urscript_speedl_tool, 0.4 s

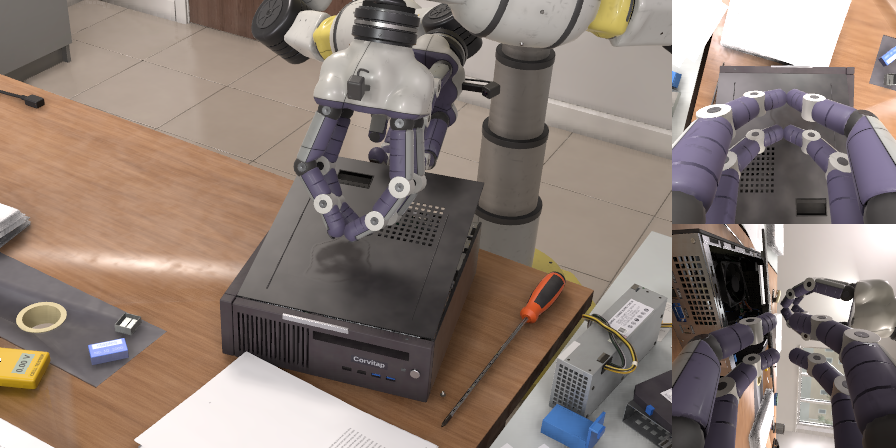R 108 739 1341, -32 14 -94, -5 -99 -14, 16, tips 30 -22 235, 29 20 234, -29 20 234, -29 -19 234. L 40 745 1136, -13 91 -39, -95 0 32, 0, tips 30 15 231, 29 -8 232, -29 -12 231, -29 11 231. Camera 930, 1 55 84, 100 -2 0

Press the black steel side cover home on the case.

speedl(in_tool([0.000, 0.000, 0.000, 0.00, 0.00, 0.00]), a=5) # right
rq_move(255) # right
set_thumb([0.000, 0.000, 0.000]) # right
set_index([0.000, 0.000, 0.000]) # right
set_middle([0.000, 0.000, 0.000]) # right
set_ring([0.000, 0.000, 0.000]) # right
speedl(in_tool([0.000, 0.000, 0.000, 0.00, 0.00, 0.00]), a=5) # left
rq_move(255) # left
set_thumb([0.000, -0.054, -0.023]) # left
set_index([0.000, 0.072, -0.036]) # left
set_middle([0.000, 0.074, -0.036]) # left
set_ring([0.000, -0.073, -0.036]) # left
